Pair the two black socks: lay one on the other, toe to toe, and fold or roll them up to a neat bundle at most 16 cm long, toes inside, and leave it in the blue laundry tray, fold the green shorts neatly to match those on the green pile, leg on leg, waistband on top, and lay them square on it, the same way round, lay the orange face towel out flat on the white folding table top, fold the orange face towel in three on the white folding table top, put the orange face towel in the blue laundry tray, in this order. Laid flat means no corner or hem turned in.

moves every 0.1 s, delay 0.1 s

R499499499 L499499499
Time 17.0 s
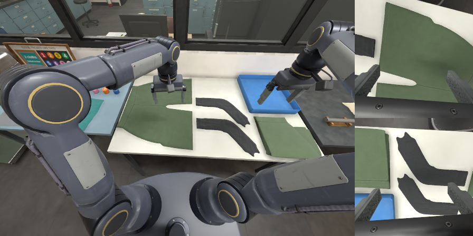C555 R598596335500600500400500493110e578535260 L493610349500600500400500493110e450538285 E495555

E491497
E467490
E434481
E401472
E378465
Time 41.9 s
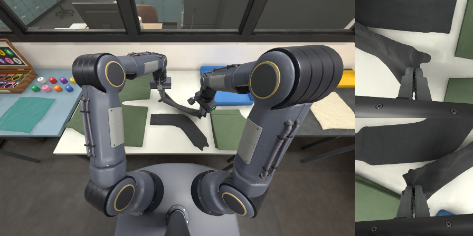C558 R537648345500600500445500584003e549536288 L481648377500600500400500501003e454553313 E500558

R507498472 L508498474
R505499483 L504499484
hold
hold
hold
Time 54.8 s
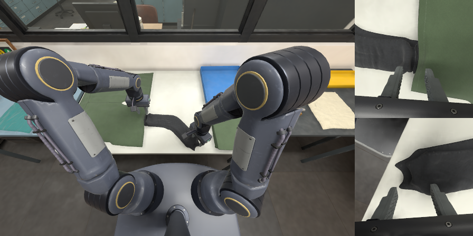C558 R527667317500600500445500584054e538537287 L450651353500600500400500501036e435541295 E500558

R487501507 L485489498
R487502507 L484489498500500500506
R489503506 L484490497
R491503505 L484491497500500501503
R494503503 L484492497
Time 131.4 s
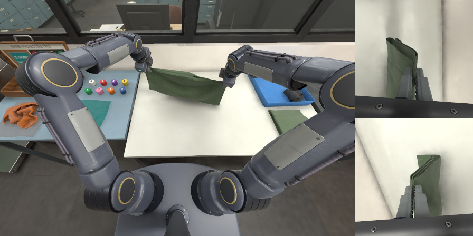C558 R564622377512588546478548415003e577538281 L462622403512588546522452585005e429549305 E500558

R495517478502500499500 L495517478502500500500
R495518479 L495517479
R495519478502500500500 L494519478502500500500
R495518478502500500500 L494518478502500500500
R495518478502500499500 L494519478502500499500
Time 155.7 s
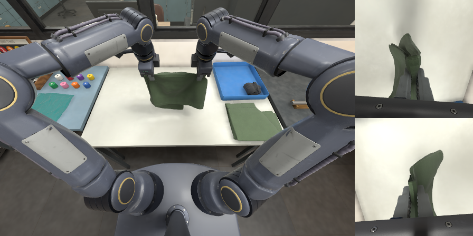C558 R526599363500597526501526403010e567535281 L474599363500597526499474597007e426539286 E500558

B485428500
B485427500
B485427500
B485430500
B485430501
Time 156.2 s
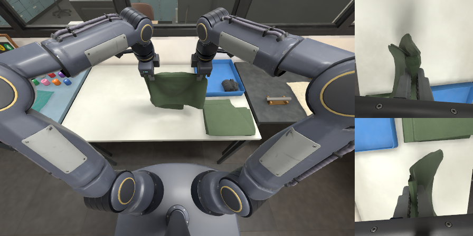C558 R526599363500597526501526403010e567535281 L474599363500597526499474597007e426539286 E500558

B486433501
B487434500
B488439500
B488442500
B489447500
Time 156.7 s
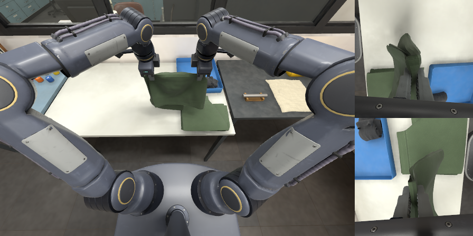C558 R526599363499597526501526403010e566535281 L474599363499597526499474597007e425539286 E500558

B489450500
B490455500
B492460500
B493465500
B494471500
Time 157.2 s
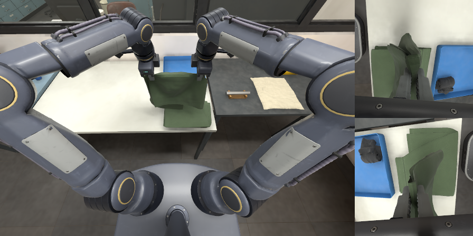C558 R526599363499597526501526403010e568535281 L474599363499597526499474597007e427539286 E500558

B495476500
B496482500
B497488500
hold
hold
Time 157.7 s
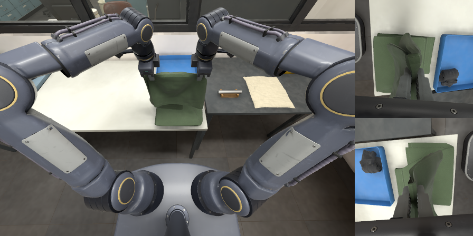C558 R526599363499597526501526403010e566535281 L474599363499597526499474597007e425539286 E500558

hold
hold
hold
hold
R500499499 L500499499
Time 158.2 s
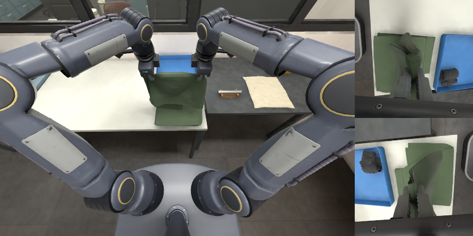C558 R526599363500597526501526403010e567535281 L474599363500597526499474597007e426539286 E500558

hold
hold
hold
hold
hold
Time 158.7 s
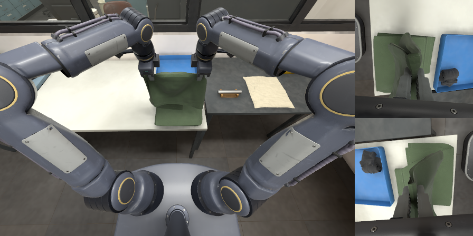C558 R526599363500597526501526403010e567535281 L474599363500597526499474597007e426539286 E500558

hold
hold
hold
R501499502501500500500 L500499502501500500500
R501499506502500500500 L500499506502500500500
R502499511502500500500 L501499511503500500500
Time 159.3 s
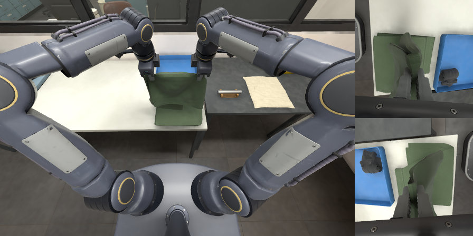C558 R526599364500596527501527404010e567535282 L474599364500596526499474596007e426540287 E500558

R503499514503500500500 L501499514504500500500
R503499518504500500500 L500499518504500500500
R503499521505500500500 L500498521505500501500
R503499523506501500500 L500498524506500501500
R503499525506501500500 L500498525506500500500
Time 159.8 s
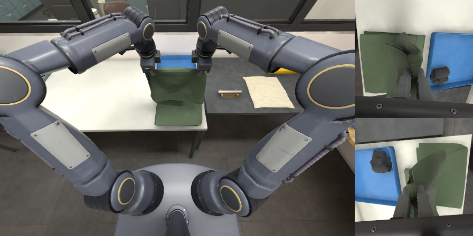C558 R527599374499594533501533406010e565537286 L475599374499594533499467594007e428542292 E500558

R503499527507500500500 L499499527507500500500
R503499529507500500500 L499499528507500500500
R503498529507501500500 L499498528507500501500
R502499529507501500500 L499499529508500501500
R501501527507500500500 L498501527508500500500
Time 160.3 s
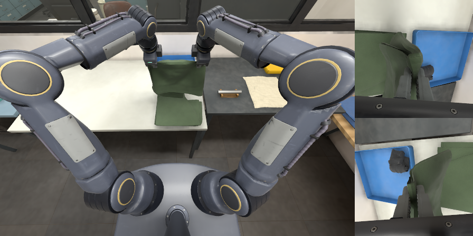C558 R528599389500590544500544410010e562540294 L475599389500590543499457590007e431545299 E500558

R501502525507500500500 L498502526507500500500
R501504524507500500500 L498504524507500501500
R502505522507500500500 L498505522507500501500
R502505518506500500500 L498504518506500500500
R501504515504500500500 L498503515505500500500
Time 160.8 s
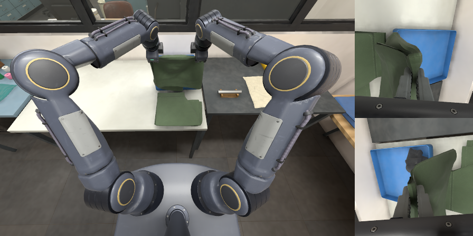C559 R528601402499584554501554416010e560543299 L475601402500584554500446584007e433548305 E500558

R501503511503500500500 L497504511
R501502508503501500500 L498503508503500500500
L498500504
R501499500
hold
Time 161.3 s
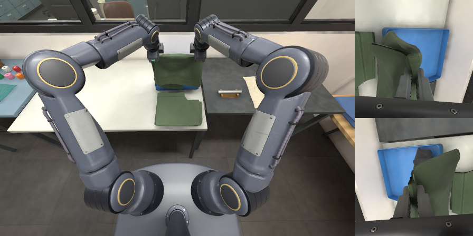C559 R528603407499582557500557418010e559545302 L475603407500582557500443582007e434550306 E500558

hold
hold
hold
hold
hold
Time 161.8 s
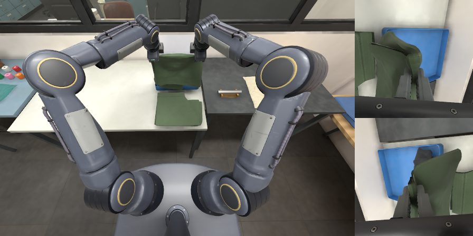C559 R528603407499582557500557418010e559545302 L475603407500582557500442582007e434550306 E500558

hold
hold
hold
hold
hold
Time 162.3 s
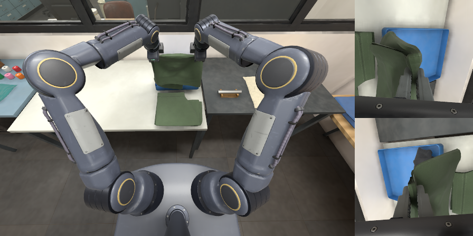C559 R528603407499582557500557418010e559545302 L475603407500582557500443582007e434550306 E500558

hold
hold
hold
hold
hold
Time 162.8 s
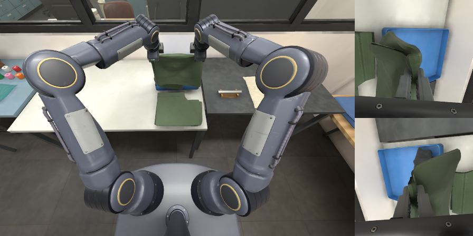C559 R528603407499582557500557418010e559545302 L475603407500582557500442582007e434550306 E500558

hold
hold
hold
R501504498 L498504498
R501509497 L498509497
R501511496 L497511497
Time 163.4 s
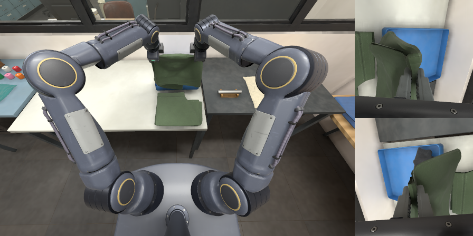C558 R528604407499582557500557418010e559545302 L475604407500582557500443582007e433550307 E500558

R501511495 L497511496
R500512495 L498512495
R501512495 L498513495
R501513494 L498513494
R501514493501500500500 L499513493
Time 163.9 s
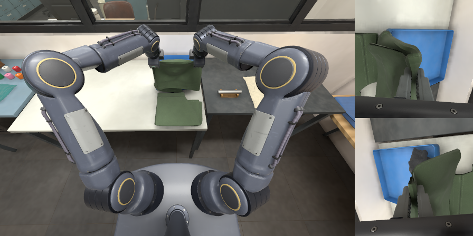C559 R527611405499582557500557418010e559545302 L475611405500582558500442582007e433550306 E500558

R501514491 L499514492501499501500
R501513489 L499514490e496500499
R501513488501500500500 L498513488502500500500e495499497
R501513487 L498513487
R501512486501500500500 L499512486
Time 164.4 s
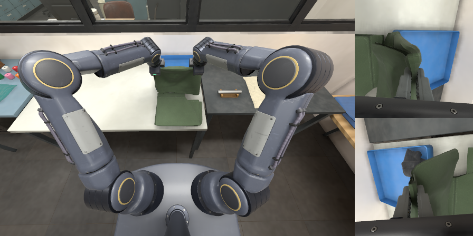C558 R527620400499581559500559419010e559543300 L475620400500581559500441581007e431549304 E500558

R502511485502500500500 L499511485501500500500
R501510483 L498510484502499500500
R501509482502500500500 L498509482
R502508481 L499508481502500501500
R502507480502501500500 L499507481503500501500
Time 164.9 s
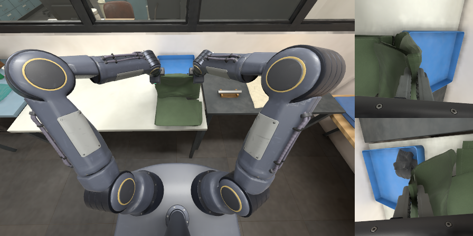C558 R527625393499579561501561421010e558540295 L475625393500580561499439580007e431546300 E500558

R501506480502501500500 L499506481
R501505481502500500500 L498505481502500500500
R501506482502500499500 L499506482502500500500
R502507482502500499500 L499507482503499500500
R501507482502500500500 L499507483
